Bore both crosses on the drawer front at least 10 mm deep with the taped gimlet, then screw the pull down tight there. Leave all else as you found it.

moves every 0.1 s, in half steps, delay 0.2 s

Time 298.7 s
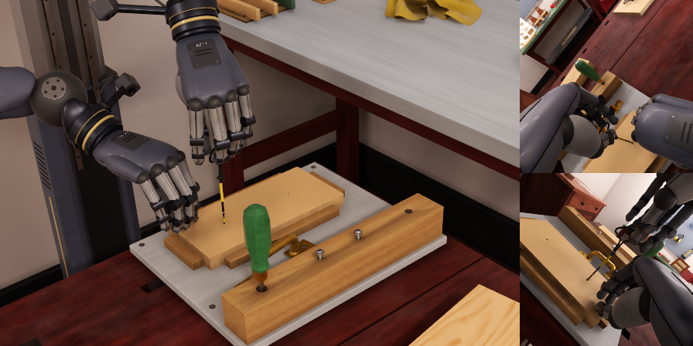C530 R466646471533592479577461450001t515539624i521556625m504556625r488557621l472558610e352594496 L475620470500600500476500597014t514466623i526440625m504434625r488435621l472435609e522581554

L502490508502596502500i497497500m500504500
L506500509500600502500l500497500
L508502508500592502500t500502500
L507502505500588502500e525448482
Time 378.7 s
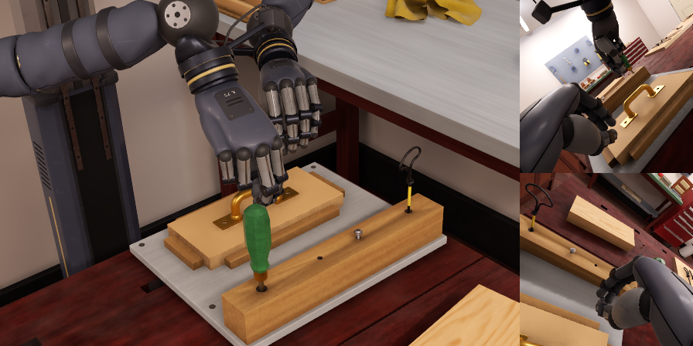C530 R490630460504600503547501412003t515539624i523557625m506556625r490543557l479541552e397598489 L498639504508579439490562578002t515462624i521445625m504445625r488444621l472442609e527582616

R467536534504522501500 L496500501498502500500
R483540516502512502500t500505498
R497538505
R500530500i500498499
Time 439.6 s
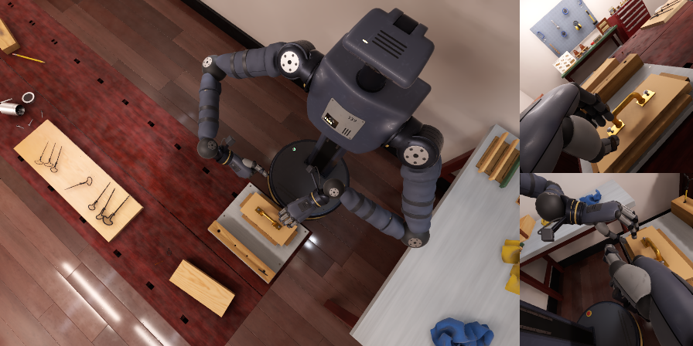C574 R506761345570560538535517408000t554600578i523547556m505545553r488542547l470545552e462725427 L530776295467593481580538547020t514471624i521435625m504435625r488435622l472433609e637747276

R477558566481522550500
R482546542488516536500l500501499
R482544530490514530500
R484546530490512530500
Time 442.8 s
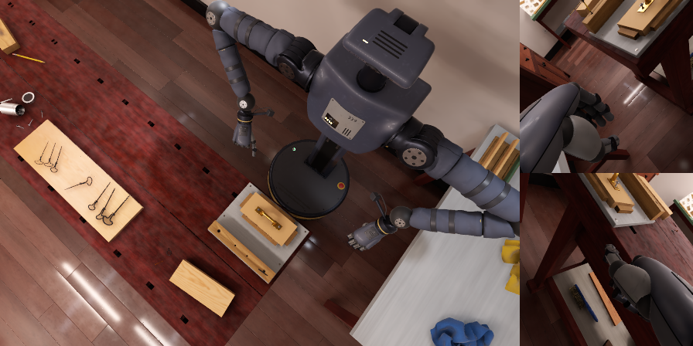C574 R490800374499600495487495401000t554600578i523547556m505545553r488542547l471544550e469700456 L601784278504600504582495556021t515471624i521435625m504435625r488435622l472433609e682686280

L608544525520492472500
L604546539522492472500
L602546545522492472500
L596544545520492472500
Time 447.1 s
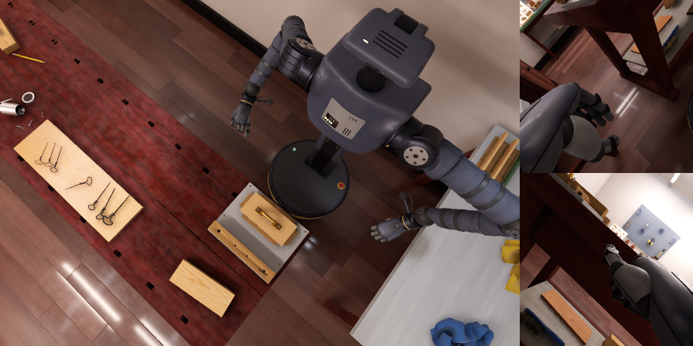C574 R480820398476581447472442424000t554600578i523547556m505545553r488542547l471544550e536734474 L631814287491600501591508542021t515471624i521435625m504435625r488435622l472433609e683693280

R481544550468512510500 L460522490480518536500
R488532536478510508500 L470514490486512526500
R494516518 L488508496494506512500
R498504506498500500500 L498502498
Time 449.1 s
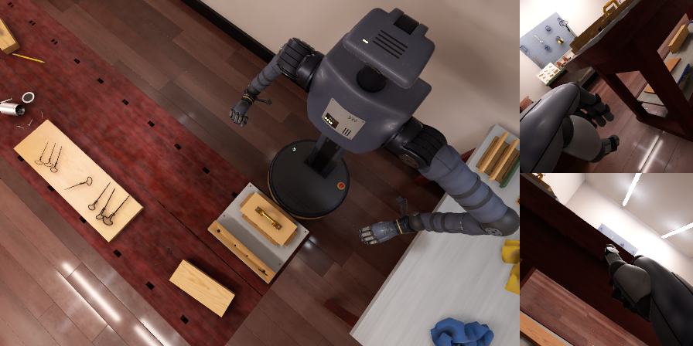C574 R475830410463561430471421446000t554600578i523547556m505545553r488542547l471544550e534753458 L620819283460591489588542524021t515471624i521435625m504435625r488435622l472433609e682711284

Le512506520
Le512506520
Le514502522
Le512506522
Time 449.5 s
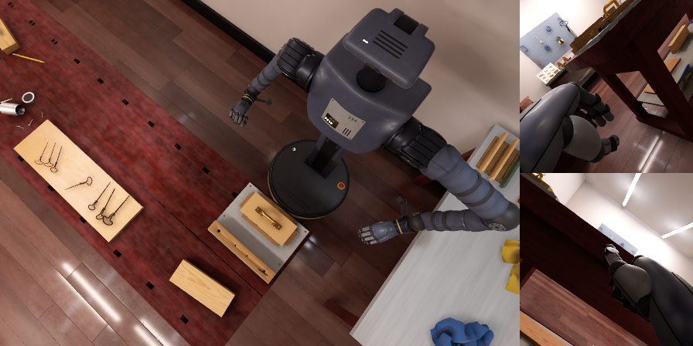C574 R475830410463561430471421446000t554600578i523547556m505545553r488542547l471544550e534753458 L620819283460591489588542524021t515471624i521435625m504435625r488435622l472433609e685712288

hold
hold
hold
hold
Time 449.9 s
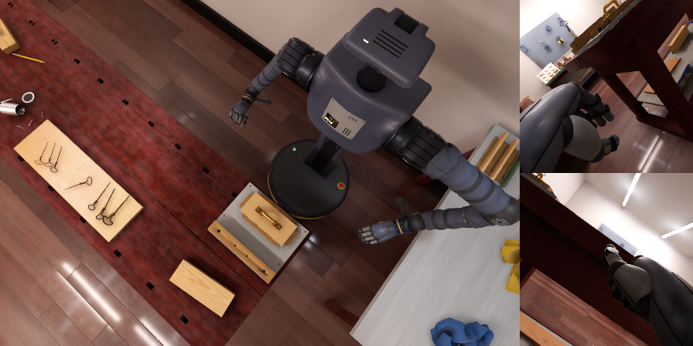C574 R475830410463561430471421446000t554600578i523547556m505545553r488542547l471544550e534753458 L620819283460591489588542524021t515471624i521435625m504435625r488435622l472433609e687712292

L496498498498498502500
L490498492496496504500
L484496486494494504500
L478492478490490504500
L474490472486486506500
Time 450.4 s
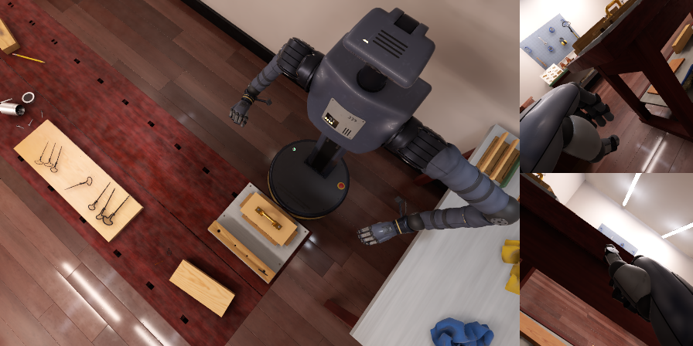C574 R475830410463561430471421446000t554600578i523547556m505545553r488542547l471544550e534753458 L618819282459590486587544525021t515471624i521435625m504435625r488435622l472433609e687713292

L470488464484482506500
L466486458482480506500
L466484454480476506500e500524516
L469482448480472504500
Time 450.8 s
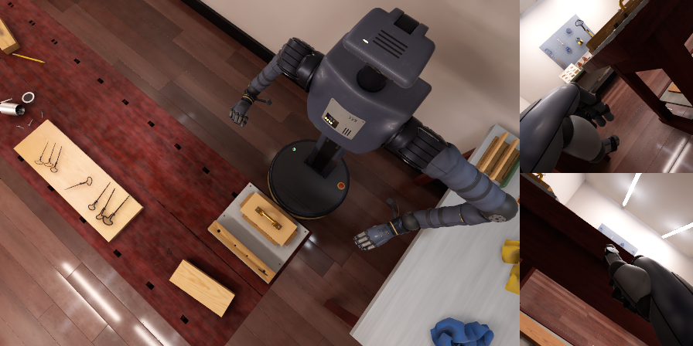C574 R475830410463561430471421446000t554600578i523547556m505545553r488542547l471544550e534753458 L613817274457586473582550529021t515471624i521435625m504435625r488435622l472433609e688716295

L473480442480470502500
L481478442480466500500
L487478442482464496500e496534528
L493482444486462494500e494534528
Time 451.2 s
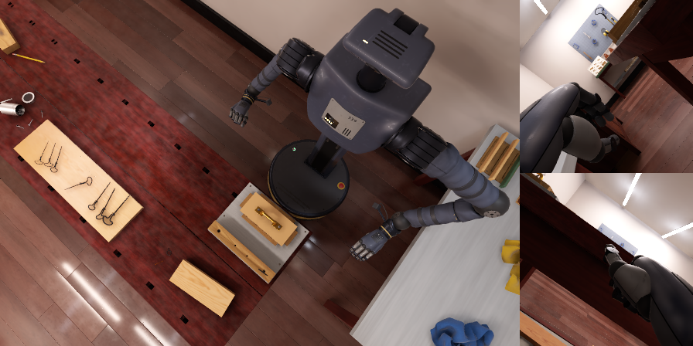C574 R475830410463561430471421446000t554600578i523547556m505545553r488542547l471544550e535753458 L606812261464580452573556538021t515471624i521435625m504435625r488435622l472433609e688722299

L499484446490460490500
L506488452494460488500
L512492460500460484500e490540540
L516498470508462482500e488542546
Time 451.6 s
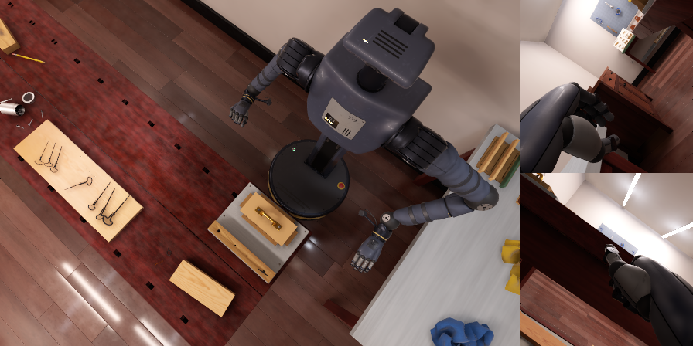C574 R475830410463561430471421446000t554600578i523547556m505545553r488542547l471544550e534753458 L606808249485576437563557553021t515471624i521435625m504435625r488435622l472433609e686729306

L516502482514466482500e486542544
L514506492518472484500e484540542
L512508500524478484500e480538544
L508510510530482486500e478536546
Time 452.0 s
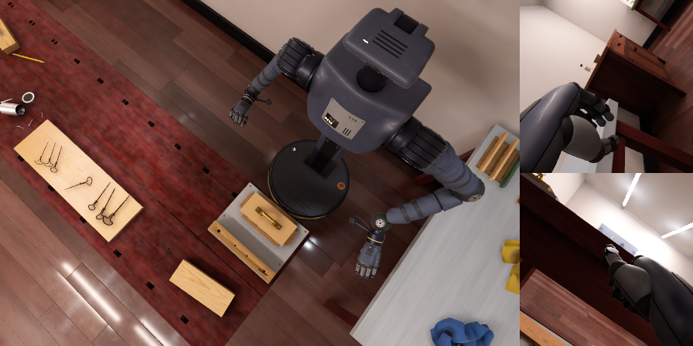C574 R475830410463561430471421446000t554600578i523547556m505545553r488542547l471544550e534753458 L611808243511581442553545572021t515471624i521435625m504435625r488435622l472433609e684738314

L500510520532490488500e476536544
L492508528534498492500e476534544
L486502532534504496500e474532544
L480498534532510502500e472530544
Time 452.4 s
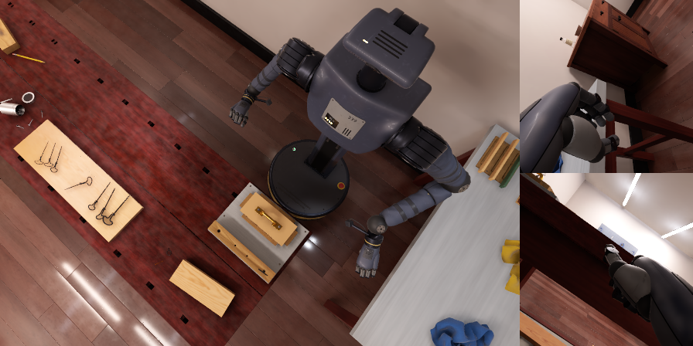C574 R475830410463561430471421446000t554600578i523547556m505545553r488542547l471544550e534753458 L612811247524590463548522585021t515471624i521435625m504435625r488435622l472433609e679746324

L472494536530514506500e472528542
L468488536526520508500e470524540
L464480534522524512500e470522538
L462476530518526516500e470520536
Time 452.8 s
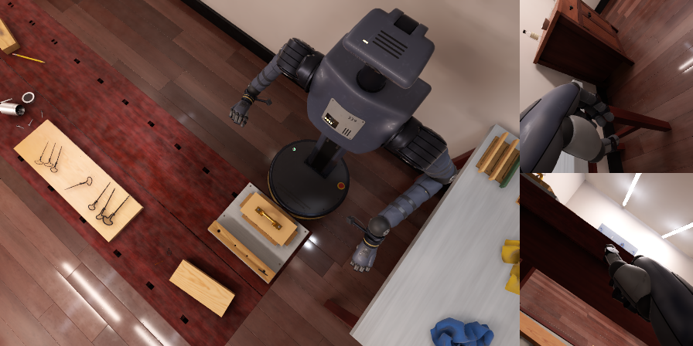C574 R475830410463561430471421446000t554600578i523547556m505545553r488542547l471544550e535753458 L607810255520597483554504584021t515471624i521435625m504435625r488435622l472433609e673753333

L464472528512526518500e472518534
L466468526508526518500e472516534
L468466522504524518500e474514530
L470462518500524520500e474512528
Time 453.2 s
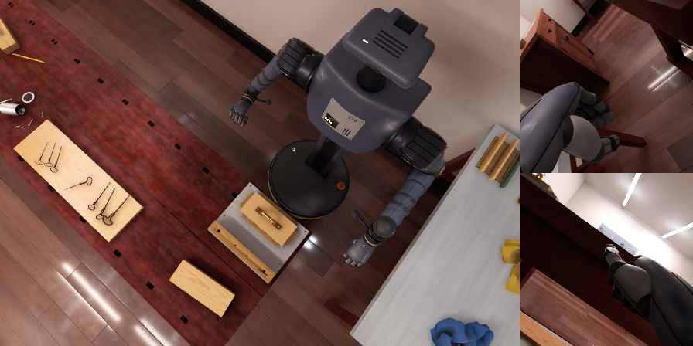C574 R475830410463561430471421446000t554600578i523547556m505545553r488542547l471544550e534753458 L598805262506600492569502573021t515471624i521435625m504435625r488435622l472433609e667757341

L474464516496522518500e476510526
L476466512494520516500e480508522
L480468510494516516500e482506518
L484472508494514514500e484506516
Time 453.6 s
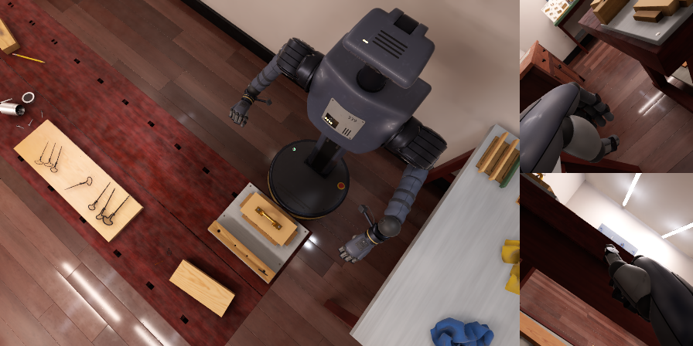C574 R475830410463561430471421446000t554600578i523547556m505545553r488542547l471544550e534753458 L592797266491599491579513560021t515471624i521435625m504435625r488435622l472433609e661760347

L488476506494510512500e486504514
L490480504494508510500e490504510
L494486504496506506500e492502508
L498492502e496502504
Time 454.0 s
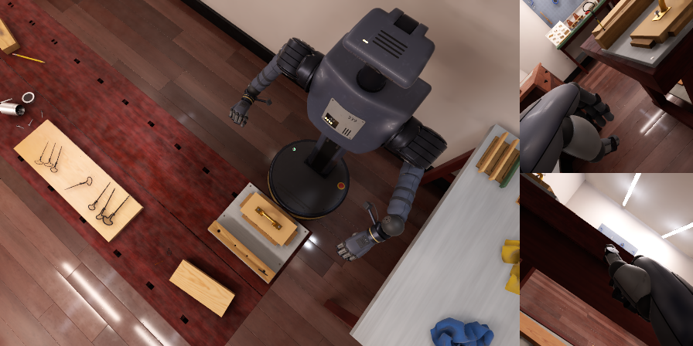C574 R475830410463561430471421446000t554600578i523547556m505545553r488542547l471544550e534753458 L588791267480597488583523551021t515471624i521435625m504435625r488435622l472433609e657761351

Le498500500
hold
hold
hold
L500502500
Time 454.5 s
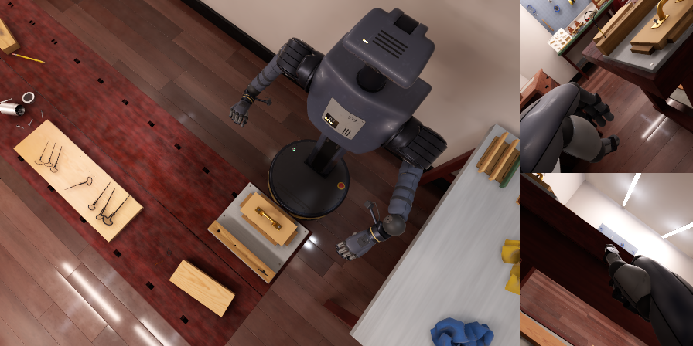C574 R475830410463561430471421446000t554600578i523547556m505545553r488542547l471544550e534753458 L587789267478597487583525549021t515471624i521435625m504435625r488435622l472433609e656761352

R500504500 L500506500
R500512500e498510504 L500512500e500512500
R500520498e500518506 L500518500e500522500
R500524500e502526504 L500524500e500528500
R500530500e502530502 L500530500e500532500
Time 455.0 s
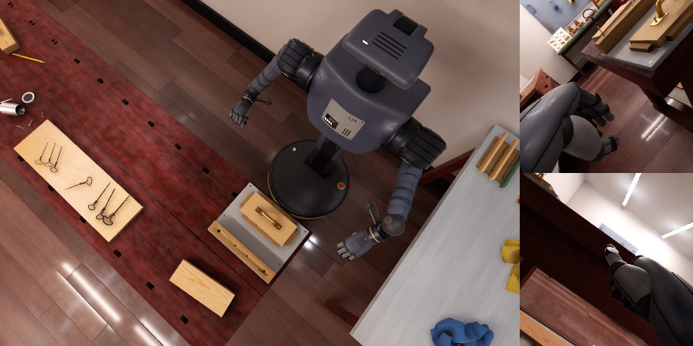C574 R475832410463561430471421446000t554600578i523547556m505545553r488542547l471544550e534754458 L587792267478597487583525549021t515471624i521435625m504435625r488435622l472433609e656762352

R500538500e502538502 L500538500e500538500
R500542500e500542500 L500542500e500542500
R500548500e498546496 L500548500e500542502
R500554500e494550490 L500554500e500542502
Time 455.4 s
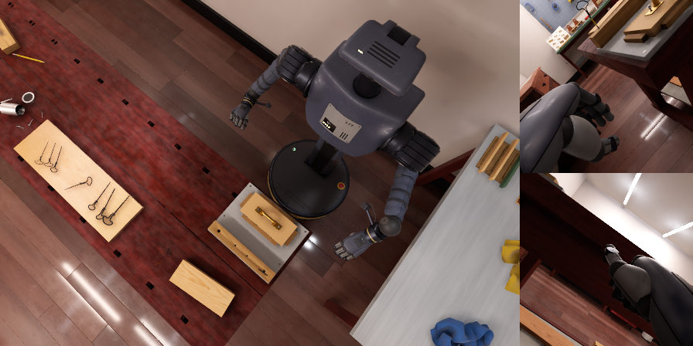C574 R475839410463561430471421446000t554600578i523547556m505545553r488542547l471544550e534761459 L587799267478597487583525549021t515471624i521435625m504435625r488435622l472433609e656769352

R500550500e496548494 L500550500e500542502
R500542500e500542500 L500542500e500542500
R500542500e500540502 L500540500e500542500
R500542500e500542500 L500542500e500542500
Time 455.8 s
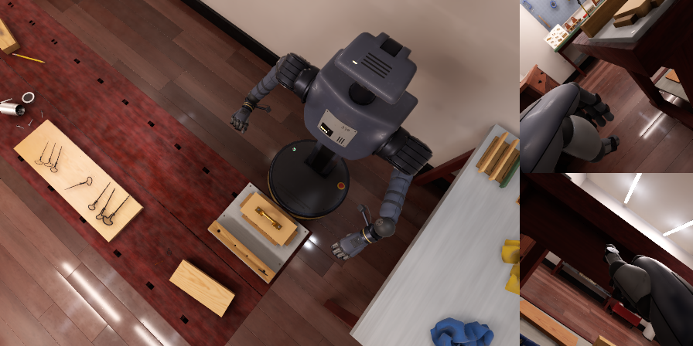C574 R475850410463561430471421446000t554600578i523547556m505545553r488542547l471544550e533771457 L587810267478597487583525549021t515471624i521435625m504435625r488435622l472433609e656778352

R500542500e502542500 L500542500e500542500
R500542500e502542500 L500542500e500542500
R500540500e502540502 L500540500e500542500
R500540500e500540502 L500542500e500542500
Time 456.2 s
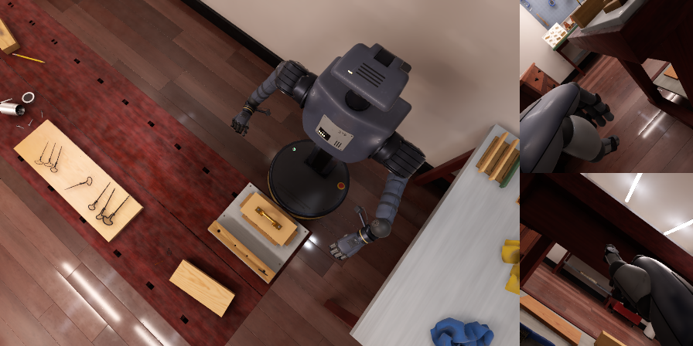C574 R475859410463561430471421446000t554600578i523547556m505545553r488542547l471544550e533780457 L587819267478597487583525549021t515471624i521435625m504435625r488435622l472433609e656788352

R500540500e502540502 L500540500e500542500
R500544500e500542500 L500542500e500542500
R500542500e500542502 L500540500e500542500
R500542500e500542500 L500544500e500542500
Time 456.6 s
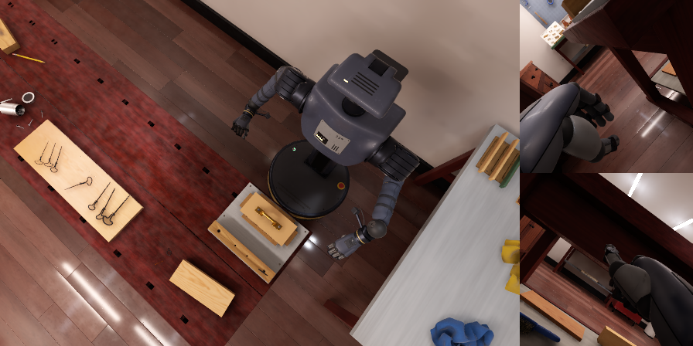C574 R475868410463561430471421446000t554600578i523547556m505545553r488542547l471544550e533789457 L587828268478597487583525549021t515471624i521435625m504435625r488435622l472433609e656797352

R500542500e502542500 L500542500e500542500
R500542500e502542502 L500542500e500542500
R500542500e500542500 L500542500e500542500
R500542500e500542500 L500542500e500540500
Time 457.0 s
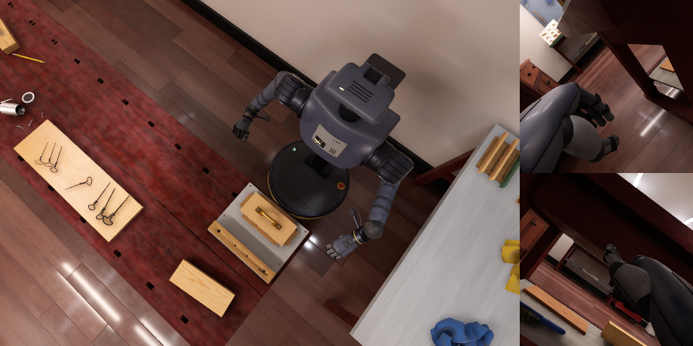C574 R475878410463561430471421446000t554600578i523547556m505545553r488542547l471544550e533799457 L587837268478597487583525549021t515471624i521435625m504435625r488435622l472433609e656806352

R500540498e500540500 L500540500e500540500
R500540500e502540502 L500540500e500540500
R500542500e500542500 L500542500e500542500
R500542500e500542500 L500542500e500542500
